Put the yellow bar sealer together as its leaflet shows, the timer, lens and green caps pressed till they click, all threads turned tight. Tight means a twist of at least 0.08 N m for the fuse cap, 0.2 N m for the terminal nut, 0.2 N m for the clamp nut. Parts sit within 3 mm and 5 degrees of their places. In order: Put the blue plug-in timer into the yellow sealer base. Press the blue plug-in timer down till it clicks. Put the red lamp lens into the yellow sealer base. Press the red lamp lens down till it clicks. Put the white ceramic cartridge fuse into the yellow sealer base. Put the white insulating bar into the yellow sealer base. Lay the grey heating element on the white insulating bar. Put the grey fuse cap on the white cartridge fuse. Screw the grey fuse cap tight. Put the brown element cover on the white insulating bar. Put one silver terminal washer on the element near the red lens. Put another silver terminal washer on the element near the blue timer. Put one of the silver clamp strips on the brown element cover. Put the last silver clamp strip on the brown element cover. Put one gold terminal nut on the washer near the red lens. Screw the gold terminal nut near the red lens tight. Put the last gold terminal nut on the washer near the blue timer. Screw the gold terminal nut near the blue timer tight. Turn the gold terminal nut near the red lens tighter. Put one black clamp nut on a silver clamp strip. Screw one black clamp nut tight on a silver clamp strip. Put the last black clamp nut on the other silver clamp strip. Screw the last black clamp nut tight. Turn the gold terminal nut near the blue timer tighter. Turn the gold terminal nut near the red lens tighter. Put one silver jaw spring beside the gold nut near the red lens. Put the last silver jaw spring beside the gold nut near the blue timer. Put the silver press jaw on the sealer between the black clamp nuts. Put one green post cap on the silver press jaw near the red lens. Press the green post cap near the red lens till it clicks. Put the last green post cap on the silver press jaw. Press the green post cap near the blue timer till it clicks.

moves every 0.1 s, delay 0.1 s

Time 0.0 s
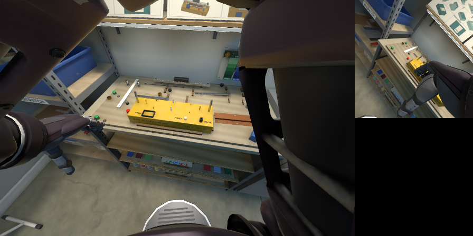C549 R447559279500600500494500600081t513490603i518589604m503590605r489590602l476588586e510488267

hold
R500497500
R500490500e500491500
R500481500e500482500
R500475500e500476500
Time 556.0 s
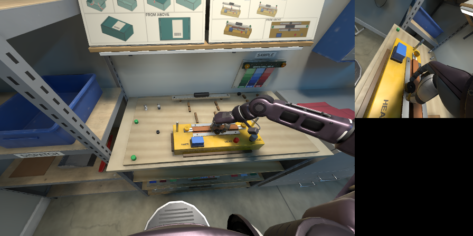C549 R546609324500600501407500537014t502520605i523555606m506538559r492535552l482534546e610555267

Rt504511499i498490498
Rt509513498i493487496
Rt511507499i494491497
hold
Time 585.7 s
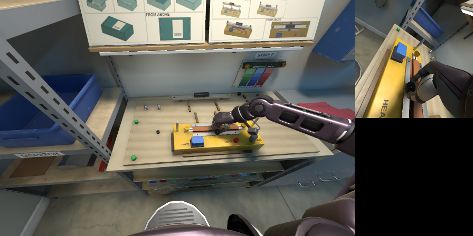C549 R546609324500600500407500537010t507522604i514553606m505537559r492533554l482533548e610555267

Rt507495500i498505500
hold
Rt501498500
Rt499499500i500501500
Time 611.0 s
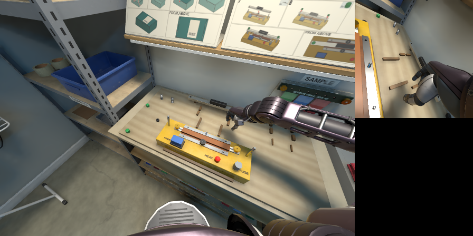C549 R565604331500600500489500599024t513514604i512564606m506537562r492534555l482533550e613552258

R538506515500520499500
R538506515501521500500
R539506516501521500500
R539506516500521500500
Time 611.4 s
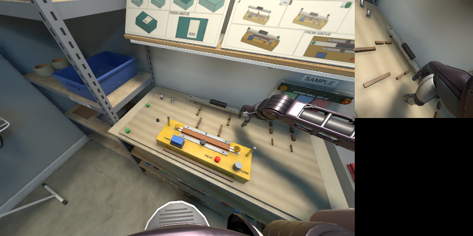C549 R580606337500600500517500598024t513514604i512564606m506537562r492534555l482533550e613552258

R539505516500520499500
R539505516500520499500
R538505516500520499500e497498511
R538506516500521499500e495499513
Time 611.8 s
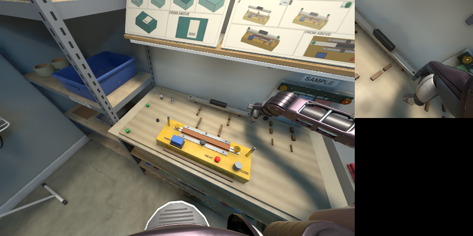C549 R596609343500600499543501590024t513514604i512564606m506537562r492534555l482533550e612553261

R538505516501521499500e495498515
R538506515500520500500
R539504515500520500500
R538506515500520499500
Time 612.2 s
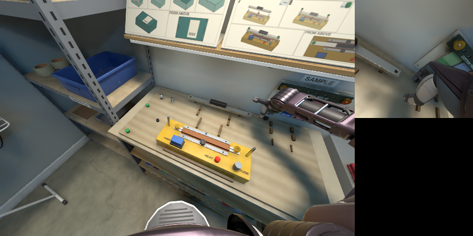C549 R612611349499600499567501574024t513514604i512564606m506537562r492534555l482533550e610552267

R538505516501520499500
R536505515501519499500
R530504512500516499500
R522503509500512499500
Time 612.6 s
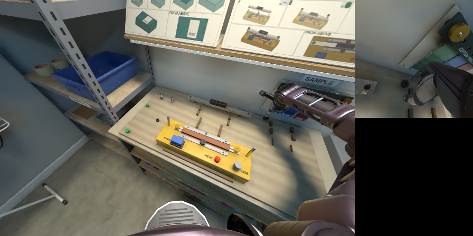C549 R627613355499600500584501554024t513514604i512564606m506537562r492534555l482533550e605554276

R511501505500507499500
hold
R499499499
hold
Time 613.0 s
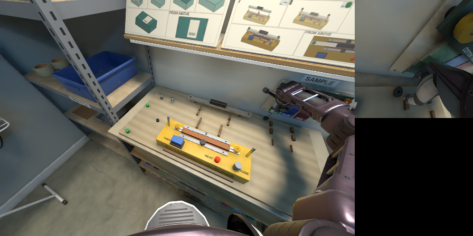C549 R632614357500600500588500547024t513514604i512564606m506537562r492534555l482533550e603555279

hold
hold
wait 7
R497505499501502500500
R495513500500505500500
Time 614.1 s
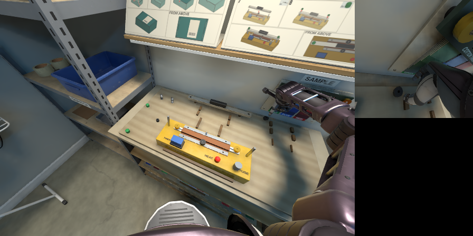C549 R632615357500600500589500546024t513514604i512564606m506537562r492534555l482533550e603555279

R493520501500506500500
R493521502500506500500
R495518500500504500500
R497513499
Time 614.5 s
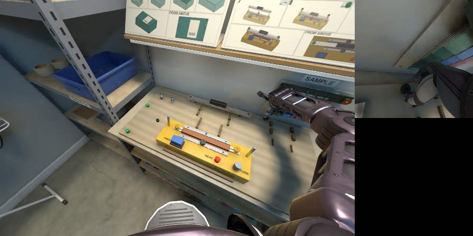C549 R630623357500600500592500539024t513514604i512564606m506537562r492534555l482533550e600559282

R498509499
R499507499501500500500
hold
hold
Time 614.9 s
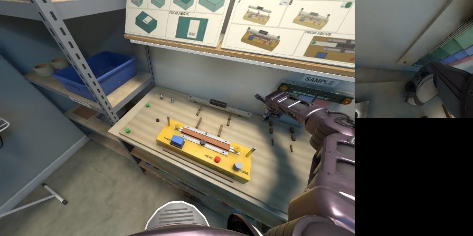C549 R629626357500600500592500539024t513514604i512564606m506537562r492534555l482533550e599561283

hold
Rt500505500i500494500
hold
R500499500499500500500t500505500i500494500
Rt500504500i500494500
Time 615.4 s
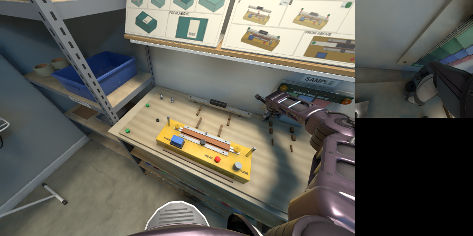C549 R629626358500600500592500539017t513518604i513559606m506537562r492534555l482533550e599561283

Rt499504500i500494500
Rt500504500i501494500
Rt500501499i500497499
Rt501506499i501493498m500500499r500500499l500500499
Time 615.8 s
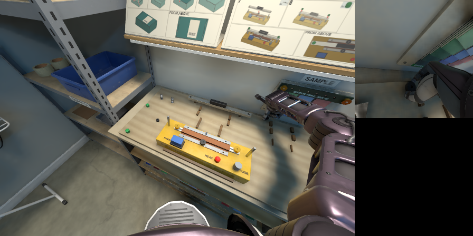C549 R630626358500600499592501539014t513520605i513555606m506537562r492534555l482533550e598561284

Rt501511497i501489496m500500497r500500498l500500498
Rl501500498
Rt501512497m500500497r500500498l501500498
Rm500500497r500500498l501500498
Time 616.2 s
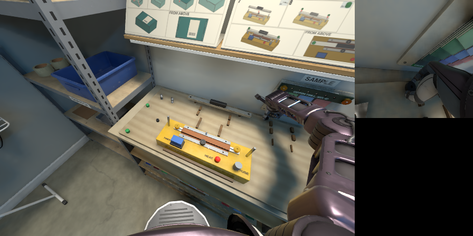C549 R630626358500600499592501539012t513521604i513554605m506537559r492534553l483533548e598561284

Ri502490497r500500498
R499497499t500510498m500500497r500500498l500500498
R499494499
R499490499m500500498r500500498l500500498
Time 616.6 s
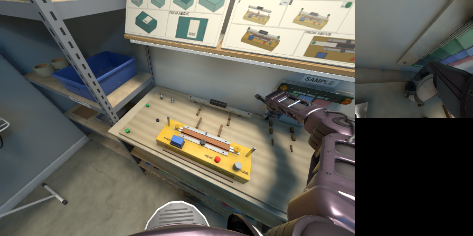C549 R629625358500600499592501539012t513521604i513554605m506537556r492534551l483533546e599560284

R499486498m500500498r500500498e503491498
R499481498500499499500
R499475499500497499500m500500498r500501498l500501499
R498476499500493500500
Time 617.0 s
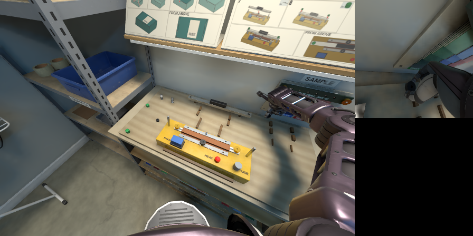C549 R629619358500600499591500541012t513521604i513554605m506537554r492534549l482533545e600557282

R499484499500489500500
R499493499500485500500
R499498499500482500500t501511497m500501499r499501499l500501499
R499499499501480500500
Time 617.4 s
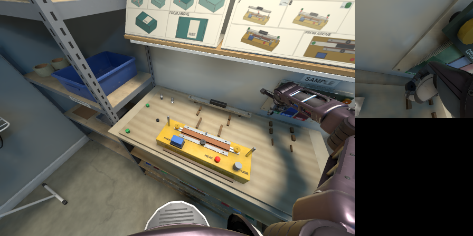C549 R629615358500600499582500557012t513521604i513554605m506537553r492535548l482534544e604555278

R499499499501480500500
R499499499500480500500
R499499499500480500500
R499499499500480500500
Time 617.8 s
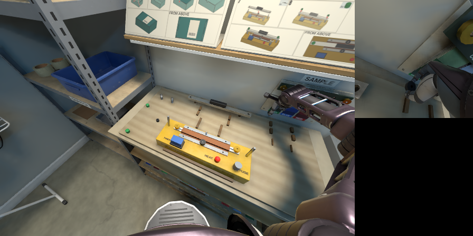C549 R629615358500600500564500577012t513522604i513554605m506538552r491536547l482535543e606555274

R499499499500480500500
R499499499500480500500
R499499499500481500500
R499499499500483500500
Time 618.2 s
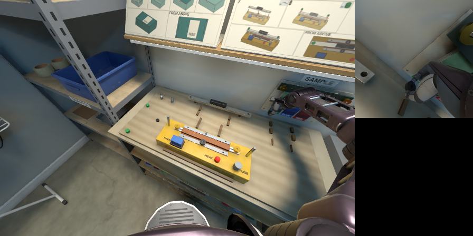C549 R629615358500600500541500591012t513522604i513554605m506538552r491536547l482535543e607556272

R499499499500486500500
R499499499501491500500
hold
R499499499500499500500
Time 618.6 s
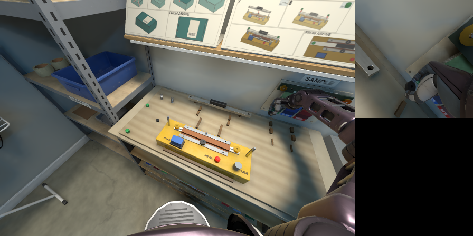C549 R629615358500600501528499596012t513522604i513554605m506538552r491536547l482535543e607557271

hold
hold
B500501500
B501505497
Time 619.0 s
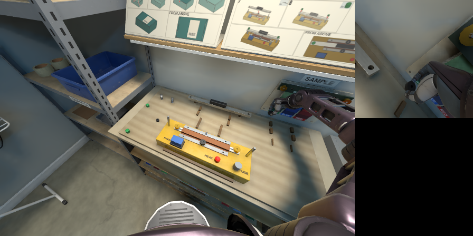C549 R629615358500600500528500596012t513522604i513554605m506538552r491536547l482535543e607557272

B503512491
B505522485
B507531479
B509541473
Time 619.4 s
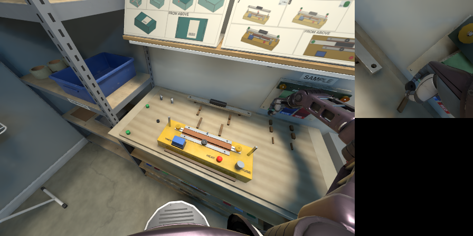C549 R629615358500600500528500596012t513522604i513554605m506538552r491536547l482535543e606557272

B510547468
B512555463
B514560459
R498500499 B516565455
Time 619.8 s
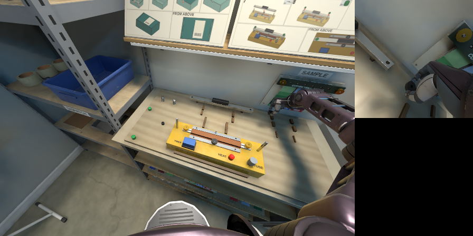C549 R629615358500600500528500596012t513522604i513554605m506538552r491536547l482535543e607557272

B517567454
B517569452
B517571451
B517570452
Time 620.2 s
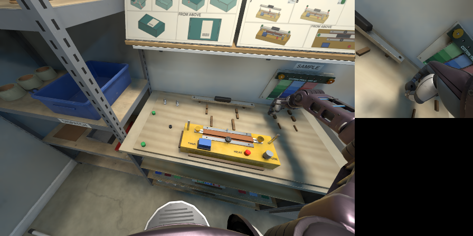C549 R629615358500600500528500596012t513522604i513554605m506538552r491536547l482535543e607557271

B517569453
B516566455
B515563457
B513556462
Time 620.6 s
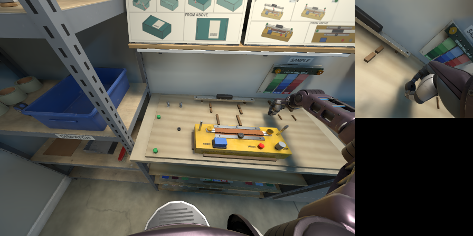C549 R630614358500600500528500596012t513522604i513554605m506538552r491536547l482535543e608557272

B512551465
B510543470
B508535475
B506527482
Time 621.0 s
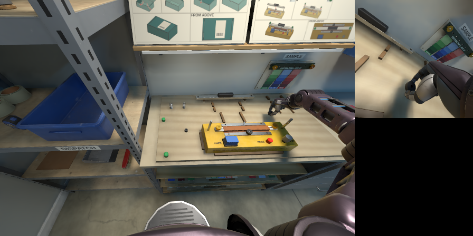C549 R630615358500600500528500596012t513522604i513554605m506538552r491536547l482535543e608557271

B504518488
B502508494
hold
Rt502510498l500501500
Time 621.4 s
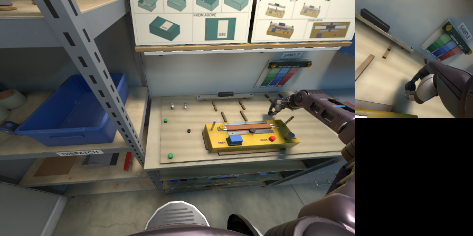C549 R630615358500600500528500596012t513522604i513554605m506538552r491536547l482535543e608557271

hold
hold
R492496497500496500500
R488494495500492500500
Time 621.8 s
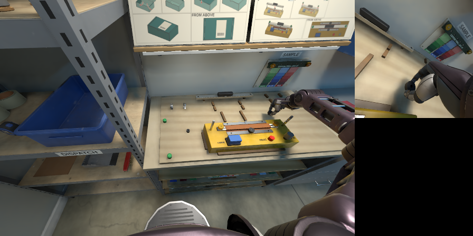C549 R629615357500600500526500596012t515522604i513554605m506538552r491536547l482535543e608557271

R482491492500487500500
R477489490500483500500
R473488489500480500500
R472489488500479500500t499511497
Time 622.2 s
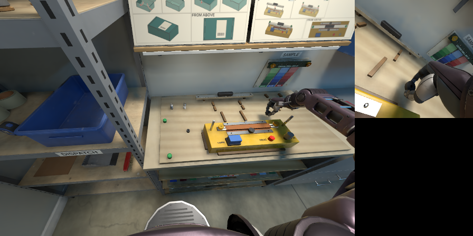C549 R621611354500600500506500600012t515522604i513554605m506538552r491536547l482535543e610556266

R472490488500479500500
R472491489500480500500
R472491489500480500500
R473491489500480501500
